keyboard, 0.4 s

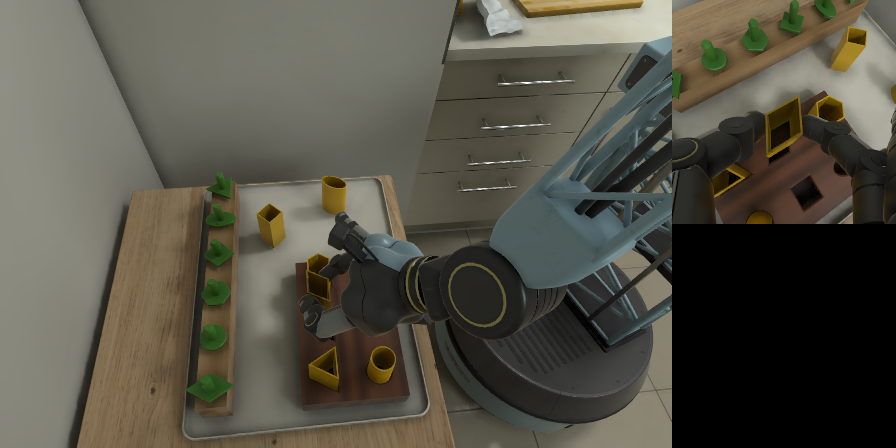R -8 541 279, -58 73 35, 48 -3 88, 25, tips 0 -26 175, 30 104 173, 0 23 177, -30 104 173. Camera 709, 2 81 58, 100 -2 0

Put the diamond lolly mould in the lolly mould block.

> d5 f51 s3 x15
